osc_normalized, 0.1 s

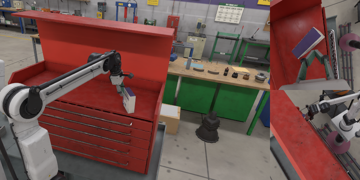R 552 -182 1436, 23 -23 -95, -97 1 -23, 0. Camera -439 -451 2002, 87 17 -46, 24 -97 9

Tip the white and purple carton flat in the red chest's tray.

[0.024, -0.036, 0.013, -0.002, 0.002, -0.008, 1.00]
